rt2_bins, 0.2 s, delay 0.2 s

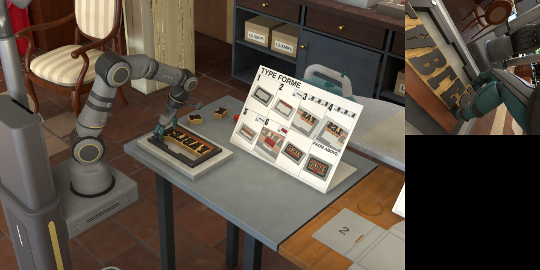R 382 -14 49, 21 27 -94, -98 2 -22, 59, tips 12 2 105, 18 74 106, 3 73 106. Base. Camera -646 -1231 1044, 60 60 -53, 71 -71 0

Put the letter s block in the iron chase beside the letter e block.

0 134 128 128 128 128 128 72 128 128 128 128 128 128 128 128 128 128 128 128
